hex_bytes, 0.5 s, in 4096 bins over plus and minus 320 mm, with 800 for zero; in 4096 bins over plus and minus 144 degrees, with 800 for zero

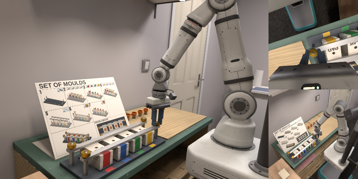R 124 314 881, 0 100 0, -79 0 -61, 28. Base. Camera 1286, 1 18 98, 100 -6 0

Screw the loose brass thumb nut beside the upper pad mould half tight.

8037FC8027FF8008A3CE7800800800
